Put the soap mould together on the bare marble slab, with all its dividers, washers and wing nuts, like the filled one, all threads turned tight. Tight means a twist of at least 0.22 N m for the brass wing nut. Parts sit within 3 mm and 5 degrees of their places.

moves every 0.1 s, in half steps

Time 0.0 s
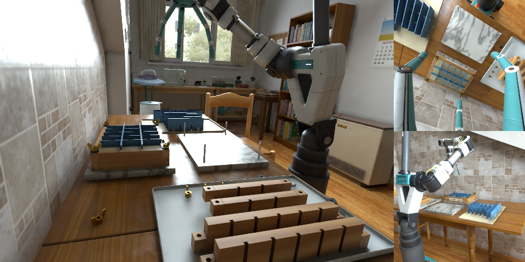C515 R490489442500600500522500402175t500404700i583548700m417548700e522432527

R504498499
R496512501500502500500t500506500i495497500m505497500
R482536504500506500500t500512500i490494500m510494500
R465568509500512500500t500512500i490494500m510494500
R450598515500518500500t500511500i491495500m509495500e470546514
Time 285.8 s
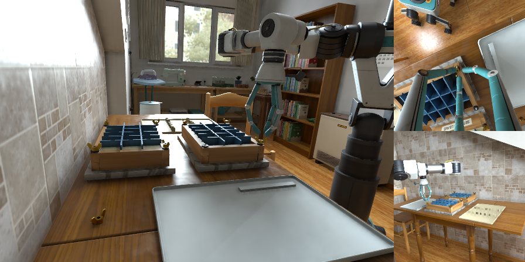C515 R556544418500600500437500422018t500484699i514508700m487508699e538472508

R447498511
R410496517
R382496521
R362496525
R350498528
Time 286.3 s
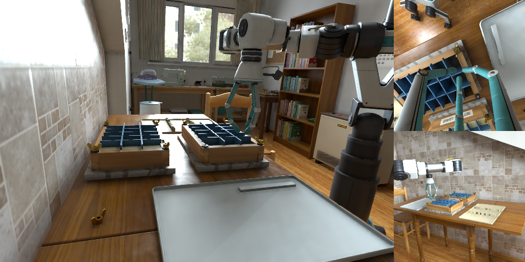C515 R541544420500600500437500422018t500484699i514508700m486508700e540468513

R347498528
R345498529
R350498528
R360498525
R382496523
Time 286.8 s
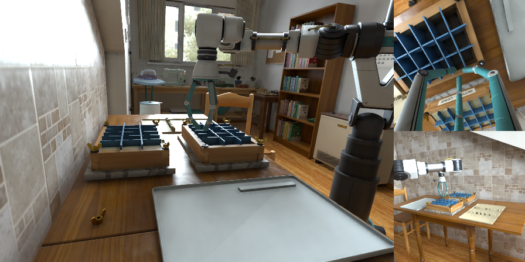C515 R507544426501600500437500422018t500484699i514508700m486508700e540468513

R410496517
R445496512
hold
hold
hold
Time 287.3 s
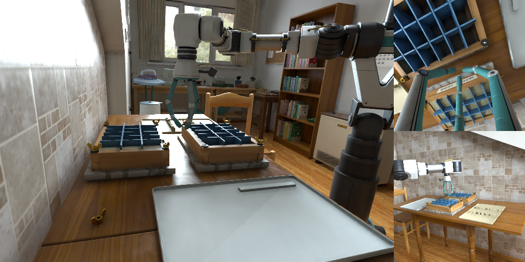C515 R495544429500600500437500422018t500484699i514508700m486508700e539469510

hold
R502496502500500500500 B500499501
B504495509
B510487524
B518478541
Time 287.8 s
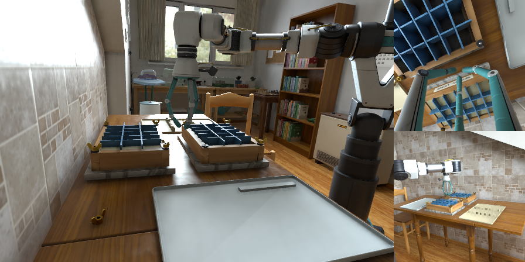C515 R494543423500600500439500421018t500484699i514508700m486508700e535469505

B524470555
R496504501 B529465565
B531463570
B532463571
B530466567
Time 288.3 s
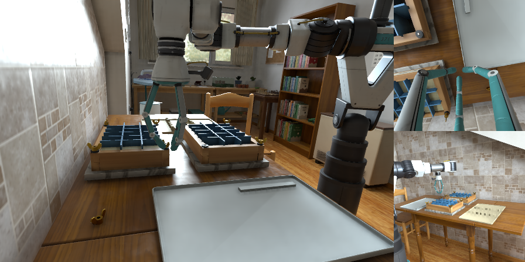C515 R488545379501600500456500410018t500484699i514508700m486508700e511470463

B526471558
B520478544
B512486528
hold
hold
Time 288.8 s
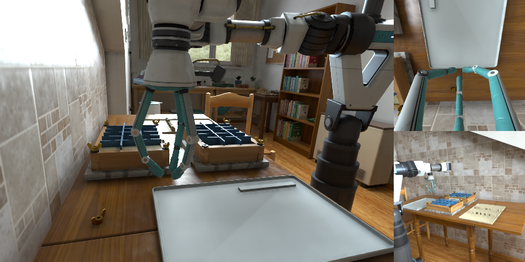C515 R492545343500600500472500404018t500484699i514508700m486508700e502469436

hold
hold
hold
hold
hold
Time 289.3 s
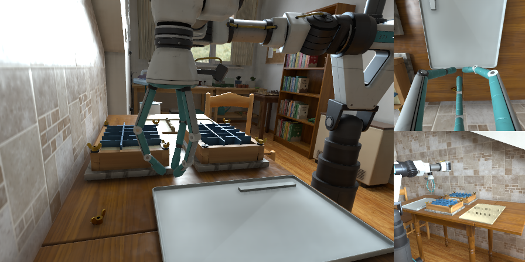C515 R493544344500600500471500404018t500484699i514508700m486508700e502469436

hold
hold
R467498501500494500500t500499500i501501500m499501500
R430498496500488500500t500495500i504502500m496502500
R380498493500478500500
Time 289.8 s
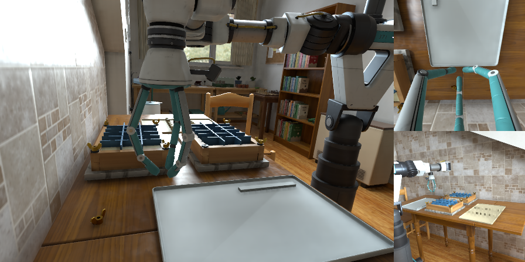C515 R490544344500600500473500404020t500484699i514508700m486508700e502470435

R353504490500470500500t500497500
R349530493498468502500i501501500
R370564495498474502500
R414586498498482502500
R457588501
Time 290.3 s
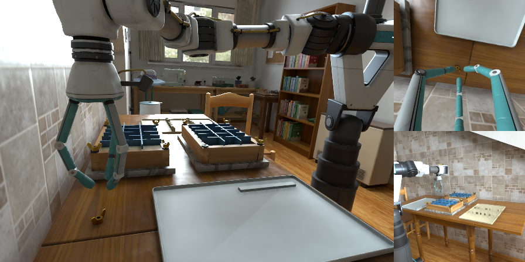C515 R461553342501600500492500400028t500480699i517510700m482510700e504478424

R486562503
R499532504
hold
hold
hold
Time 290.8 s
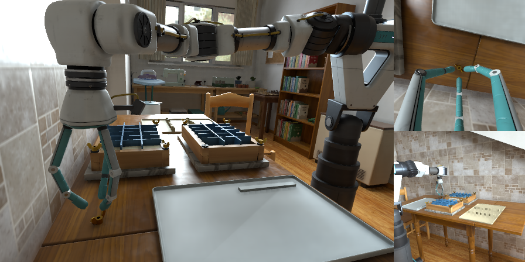C515 R459561342500600500494500400028t500480699i518510700m482510700e505481423

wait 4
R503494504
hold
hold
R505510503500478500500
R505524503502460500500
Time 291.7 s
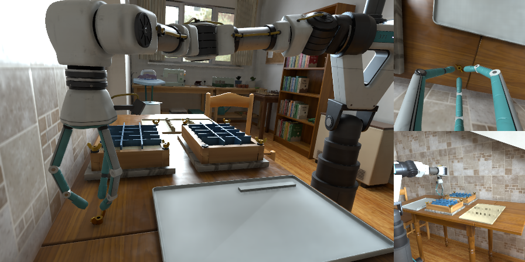C515 R459562342500600500499500400028t500480699i518510700m482510700e505481423

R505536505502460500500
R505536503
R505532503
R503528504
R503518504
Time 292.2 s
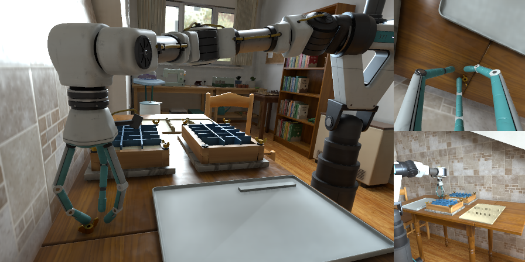C515 R459569342501600501513501401028t500480699i518510700m482510700e506483422

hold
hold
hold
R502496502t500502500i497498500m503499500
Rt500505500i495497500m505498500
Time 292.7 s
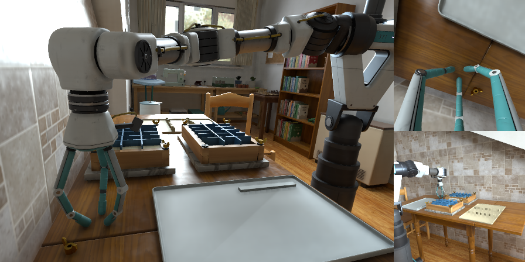C515 R459570342500600501513501401025t500481699i516509700m484509700e506484422

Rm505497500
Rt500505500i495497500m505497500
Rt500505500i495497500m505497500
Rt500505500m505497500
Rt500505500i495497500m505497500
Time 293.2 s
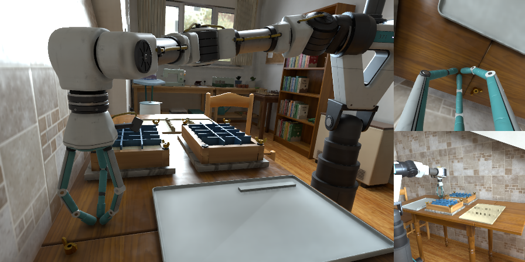C515 R459570342500600501513501401007t500489699i509505700m492505700e506484422

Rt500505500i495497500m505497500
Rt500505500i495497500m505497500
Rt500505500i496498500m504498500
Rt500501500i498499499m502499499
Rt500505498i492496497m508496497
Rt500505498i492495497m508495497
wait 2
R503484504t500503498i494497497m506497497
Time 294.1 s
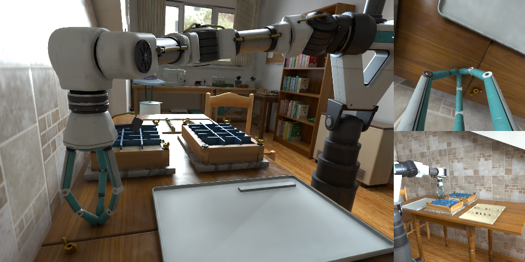C515 R459570342500600501513501401000t500494700i505502700m495502700e506484422

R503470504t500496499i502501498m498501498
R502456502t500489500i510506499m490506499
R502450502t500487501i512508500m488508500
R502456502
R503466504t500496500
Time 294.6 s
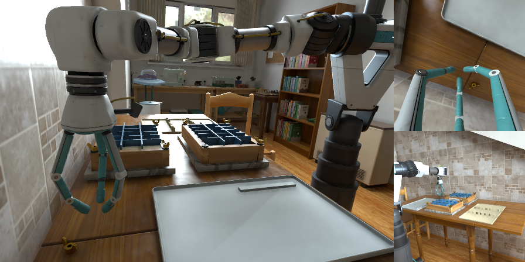C515 R459562342500600501513501401026t500480700i517510700m484510700e505482423

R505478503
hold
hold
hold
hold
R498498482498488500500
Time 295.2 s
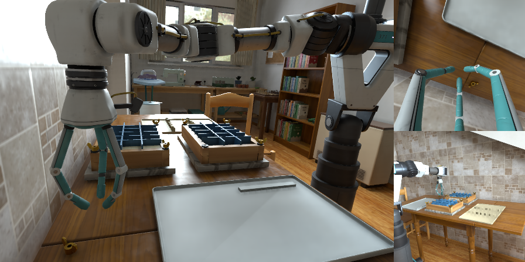C515 R459561342500600501513501401027t500480699i517510700m483510700e505481423

R493498458498472500500e524522431
R487498431498452502500
R487498417498438502500
R489498420498440502500
R495496436500450502500
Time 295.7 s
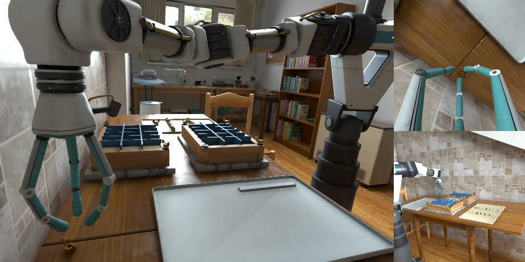C515 R456561328501600499545499411027t500480699i517510700m483510700e512485404

R498496462
R503494483
hold
R506494507500498502500
hold
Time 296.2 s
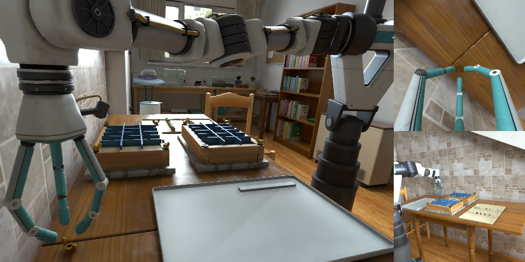C515 R454561324500600500553500416027t500480699i517510700m483510700e520483390

R509496506
hold
hold
hold
R511510512498506502500
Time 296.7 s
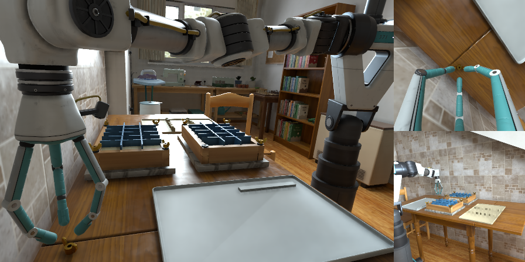C515 R454561323500600500554500416027t500480699i517510700m483510700e521483389

R514522516498512502500
R512532516498512500500
R509534512498508500500
R509532506
R509528506
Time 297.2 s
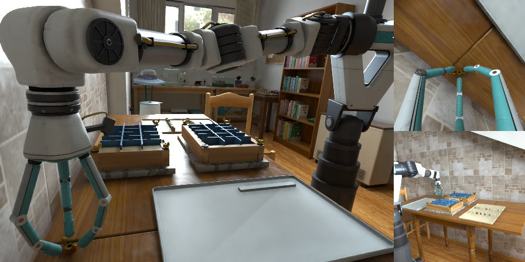C515 R455568324499600500549500413027t500480699i517510700m483510700e519487394

R508516507
hold
hold
hold
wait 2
Rt500505500i496497500m505497500
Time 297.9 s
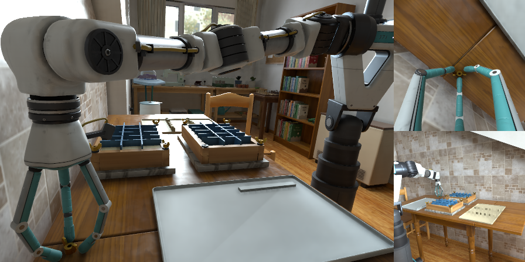C515 R455570324499600500549500413027t500480699i517510700m483510700e520488392

hold
Rt500505500i496497500
Rt500505500i496497500m505497500
Rt500505500i496498500m505497500
Rt500505500i495498500m505497500
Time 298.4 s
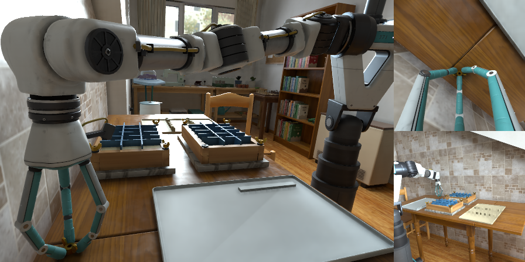C515 R455570324499600499549500413013t500488700i512506700m489507700e520488392

Rt500500499i495498500m500499499
Rt500499500i494497500
Rt500505498i494497497m507495497
Rt500510498i491495496m513493496
hold
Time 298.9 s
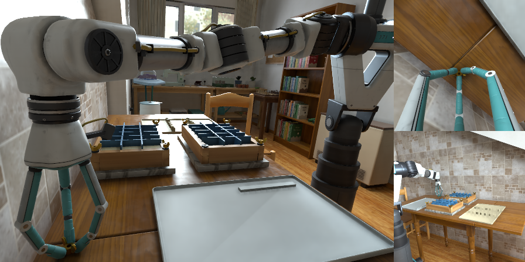C515 R455570324499600500549500413010t500489700i509505700m489506700e520488392

Ri491495496
hold
hold
Ri492496497
hold
R509492506
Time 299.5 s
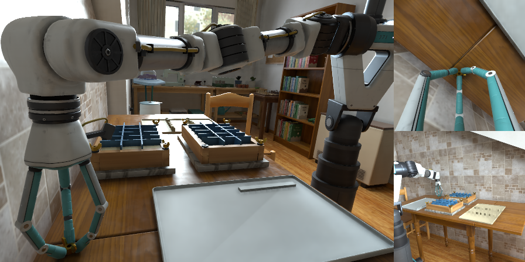C515 R455570324499600500549500413010t500489700i510505699m489506700e520488392

R509488506
R508478507
R508466509500498500500
R508438509500490500500
R510408510500480500500
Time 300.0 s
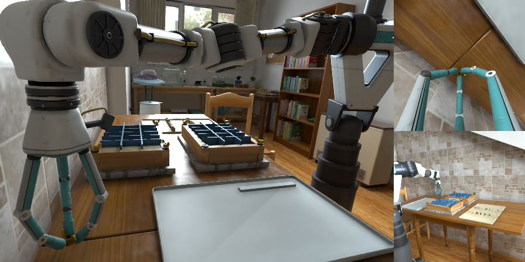C515 R455564324499600500551500414010t500489700i510505699m489507700e518487394

R517384521500460500500
R526372537500440500500e455460575
R540396563500426500500e442464612
R555432588500418500500e438460642
R570468608500414500500e442448659
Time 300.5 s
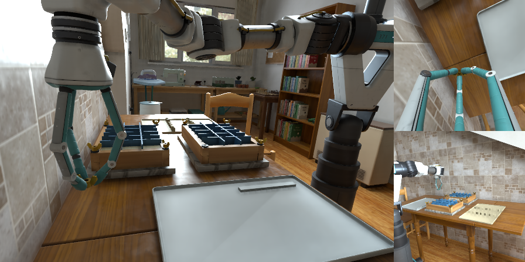C515 R460545332498600499579501439010t500489700i510505699m489507700e508479414

R584488625502402500500
R595496641502388498500
R604500652504376497500
R607500657504370497500t500507497i492497497m512492495
R607500657504368497500
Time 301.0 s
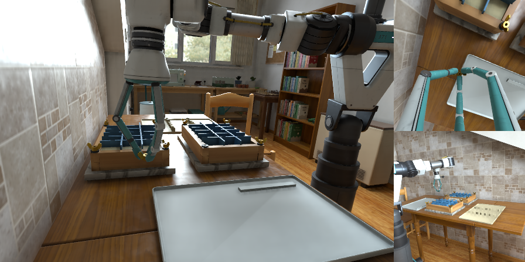C515 R480544362497600499598503521010t500490699i510506699m489507700e502460450

R605500658504370497500
R603500656504374497500
R603500656504380497500e550426629
R602500652502390498500
R599502649502402498500
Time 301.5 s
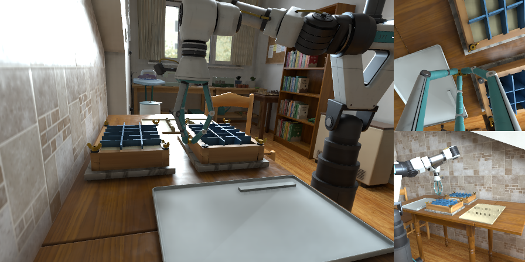C515 R501544393498600499548502588010t500490699i510506700m489507700e511441478

R584512627502422498500
R568520600502444498500
R541522561502466498500
R521516530
hold
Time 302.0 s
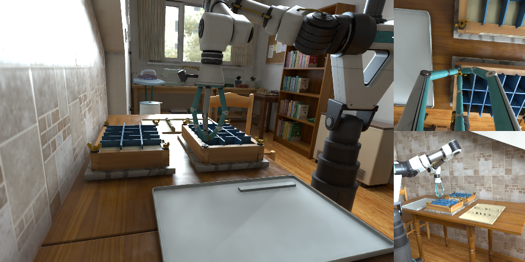C515 R511548409499600499518501598010t500490699i510506700m489507700e521433492

hold
hold
R502498502
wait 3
Rm513493494
R502498500
hold
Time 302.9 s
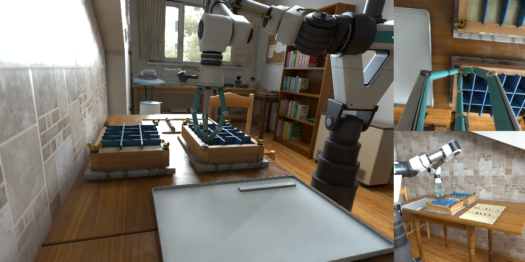C515 R511548409499600499518501598010t500490699i510506700m490507700e520433492

hold
R501502496
R500506492
R500508492
R499508496
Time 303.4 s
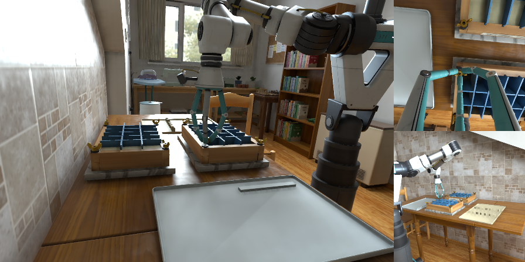C515 R511550408499600499518501598010t500490699i510506700m490507699e519434490

R500506500
R502504502500508500500
R504504501500546500500t501507498i491498498m511492496e495510497
R504500501500592500500
R504498501500628500500e495510497
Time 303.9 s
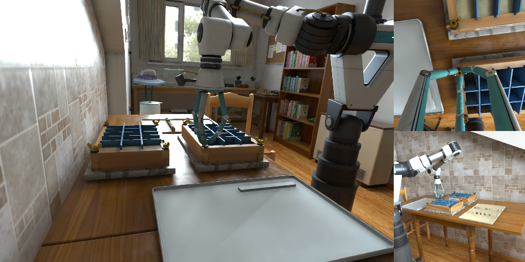C515 R511550408499600500545501589010t500489699i512504700m491507699e519435490

R502500500500644500500t501507498i489500497m509492496
R502500500500648500500e493510495
R502500500500648500500
R502498500500650500500e495508495
R502498500500650500500
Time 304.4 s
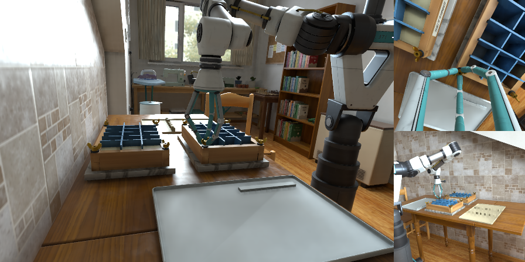C515 R511551407499600501600501507010t500489699i512504700m491506699e518435489

R502498500500650500500e495506497
R502498500500642500500t501507498i488501497
R502496500500604500500
R502492500
hold
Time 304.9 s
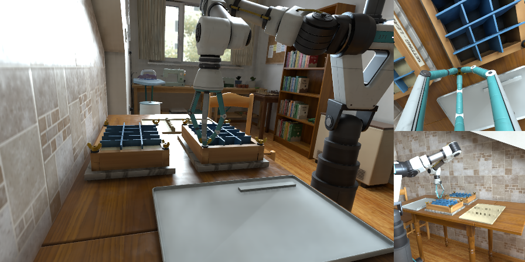C515 R511550408500600501577501436010t500489699i512504700m491506699e518435489

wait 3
R502496500t500504499i494500498m505496498
R502498500t500501500i499500500m500500501
Rt500499500i501501500m499500500
R506498501498500500500t500498500i501501500m499501500
R525492501492498493500t500498499i502502499m498501499
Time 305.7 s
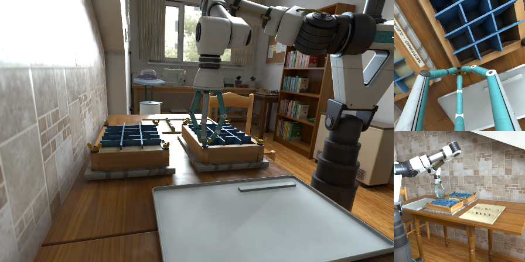C515 R511550407500600501577501436014t500487700i513504700m489507700e518435489

R546484503487494486500t500498500i502503500m497501500e518506539
R554484503487492486500t500493499i507507500m493504500
R551488497490490490500t500489499i510509500m489506500
R538494488495490497500t500487499m490506500
R528498478500490498500t500493500
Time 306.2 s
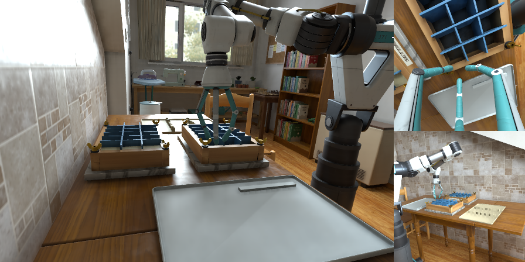C515 R520548407507600494579491440040t500472699i523513700m479513699e521436494

R517498472500490500500t500499500m497501500
R507500468500490500500t500503500
R495498468500490500500
R486498470500490500500t500504500
R473498477500490500500t500504500
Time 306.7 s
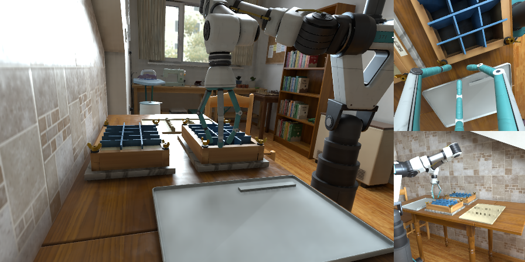C515 R521549401507600496583492445044t500470700i524514700m476514699e517438489

R467498487498490500500
R463498500498490500500
R466498515500490500500t500498500
R473498526500490500500t500496500e508502519
R483498534500490500500t500495501
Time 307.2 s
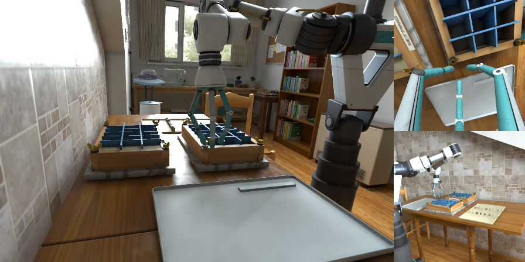C515 R514549401508600496587491451040t500477699i524514700m476514699e517438488

R494498540500490500500t500493501
R507498542500490500500t500493501
R520498537500490500500
R529498531500490500500
R537498521500490500500
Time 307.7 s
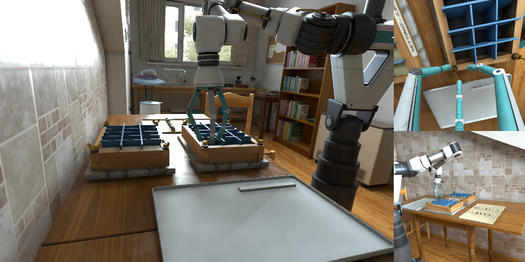C515 R515549408508600496590491457045t500469700i524514700m476514699e521436494

R541498510500492500500
R540498496500492500500t500502500
R536498484500492500500t500504500
R525498474500490500500t500506500
R516498468500490500500t500507499
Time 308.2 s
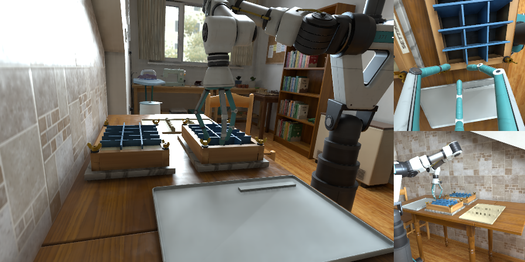C515 R521549407508600496592491463047t500467701i524514700m476514699e520436493

R505500464500490500500t500508499
R493498465500490500500t500507498
R480498472500490500500t500505499e479522478
R471498480498490500500
R466498493498490500500
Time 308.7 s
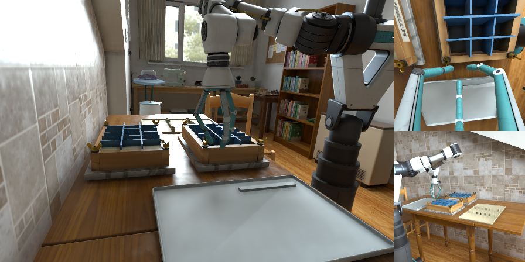C515 R520549402509600498595491469040t500477699i524514700m476514699e516439488

R464498505498490500500t500497500
R469498519500490500500t500495501
R473498528500490500500t500494501
R486498538500490502500t500492502
R497498542500490502500t500492502
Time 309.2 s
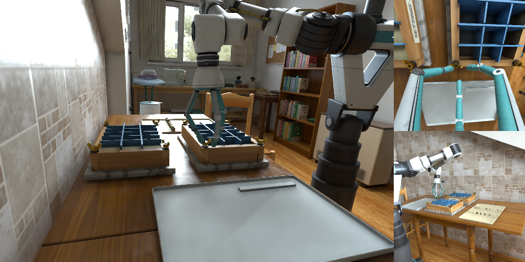C515 R514549405509600498597491476041t500475699i524514700m476514699e518438490

R513498540500490502500t500493501
R522498536500490500500
R532498528500490500500
R538498516500492500500t500501500
R541498502500492500500
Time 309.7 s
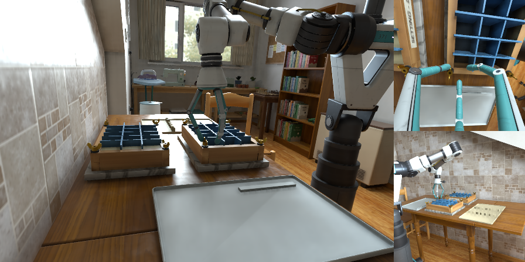C515 R517549411508600498598491483047t500467700i524514700m476514699e521436495

R537498492502492500500t500504500
R528498480502490500500t500506499e482514481
R519498474500490500500t500507499
R513498477t500508499
Rt500508499
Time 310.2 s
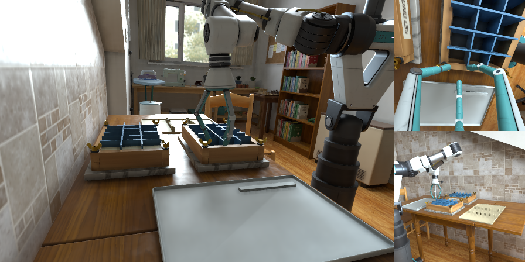C515 R522549408508600499599492489045t500470700i524514700m476514699e519437492

Rt500506499
hold
hold
R499498486500496500500
R495498477500494500500t500501499
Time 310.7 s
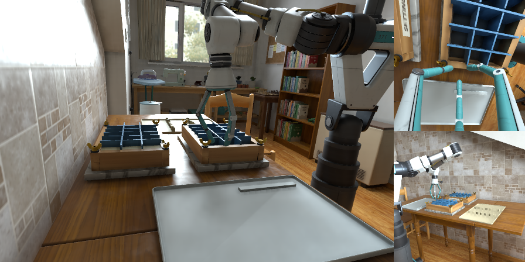C515 R523549407508600499599492489042t500475699i524514700m476514699e519437491

R486498472500490500500t500500499
R476498474500490500500t500499500
R467498487500490500500t500497501
R463498500500490500500t500495501
R466498513498490500500t500494501
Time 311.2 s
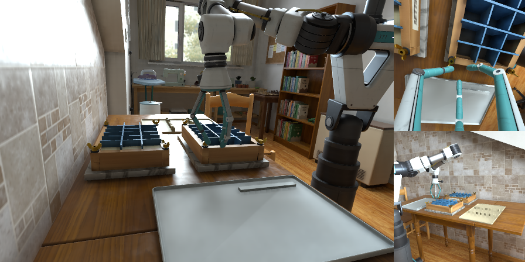C515 R518549403509600500600491496040t500477698i524514700m476514699e516439488

R470498523498490500500t500493502
R480498533500490500500t500493502
R490498539500490500500t500494502
R502498540500490500500t500495501e518494529
R515498540500492500500e518494529
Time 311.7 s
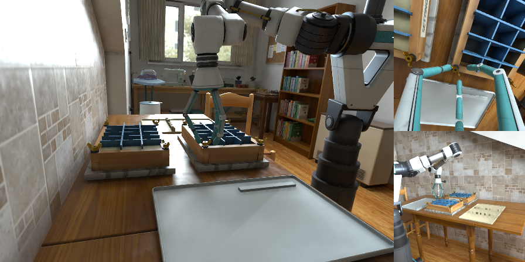C515 R514549408509600500600491503045t500469700i524514700m476514699e519437492

R527498533500492500500e515496523
R536498523500492500500t500501499e511496514
R539498510500490500500t500504499
R538498498500490500500t500506499
R534498487500490500500t500507499
